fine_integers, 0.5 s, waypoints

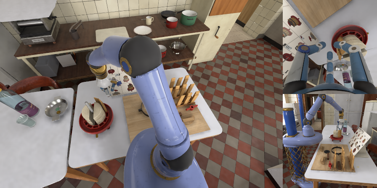R 486 230 243, 4 -2 -100, -49 87 -4, 26, tips 0 -21 147, 18 10 147, -18 10 146. Base. Head -13 54. Camera 11 135 832, 57 -13 -81, -22 -97 0
48581,23045,24309,-7902,30029,-514,2585,0,-2112,14672,1817,1025,14651,-1803,1034,14629,0,0,0,-2254,9476

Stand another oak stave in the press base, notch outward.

48731,8692,22710,3127,30947,-199,2602,0,-2098,14602,1839,1028,14648,-1818,1049,14626,0,-18,-1,-2249,9476
